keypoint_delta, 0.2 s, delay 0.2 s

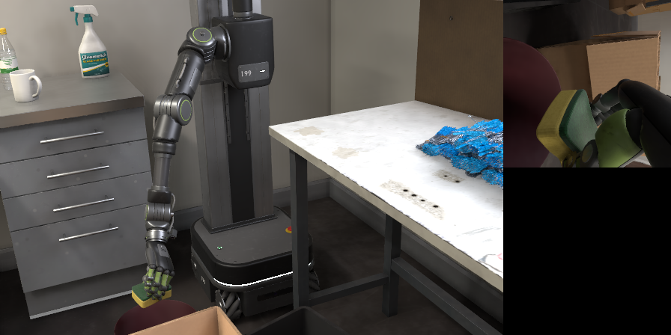R -316 900 1376, -49 81 -31, 63 8 -77, 49, tips 16 14 114, 25 79 114, 7 80 115, -11 74 111, -28 75 99. Camera 1291, -2 37 93, 100 5 0

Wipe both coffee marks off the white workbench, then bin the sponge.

R499503500510502487491499511t500507499i500500500m500499500r500500500
